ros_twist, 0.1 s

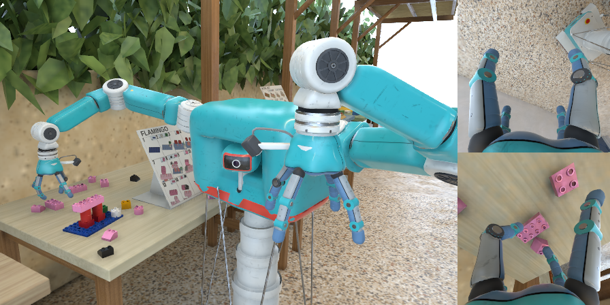R 459 -546 54, 0 0 -100, 95 32 0, 49, tips 0 -31 124, 92 0 112, 0 31 123, -96 0 109. L 403 431 274, 0 0 -100, 0 -100 0, 126, tips 0 73 123, 73 0 123, 0 -73 123, -73 0 123. Base. Camera 811 675 482, -68 -69 -24, -71 70 1

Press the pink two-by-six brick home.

right_twist: {linear: {x: 0.000, y: 0.000, z: 0.000}, angular: {x: 0.00, y: 0.00, z: 0.00}}
right_gripper: {position: 0.049}
right_thumb: {thumb_x: 0.000, thumb_y: 0.000, thumb_z: 0.000}
right_index: {index_x: 0.000, index_y: 0.000, index_z: 0.000}
right_middle: {middle_x: 0.000, middle_y: 0.000, middle_z: 0.000}
right_ring: {ring_x: 0.000, ring_y: 0.000, ring_z: 0.000}
left_twist: {linear: {x: 0.000, y: 0.000, z: 0.000}, angular: {x: 0.00, y: 0.00, z: 0.00}}
left_gripper: {position: 0.126}
left_thumb: {thumb_x: 0.000, thumb_y: 0.000, thumb_z: 0.000}
left_index: {index_x: 0.000, index_y: 0.000, index_z: 0.000}
left_middle: {middle_x: 0.000, middle_y: 0.000, middle_z: 0.000}
left_ring: {ring_x: 0.000, ring_y: 0.000, ring_z: 0.000}
cmd_vel: {linear: {x: 0.000, y: 0.000}, angular: {z: 0.00}}
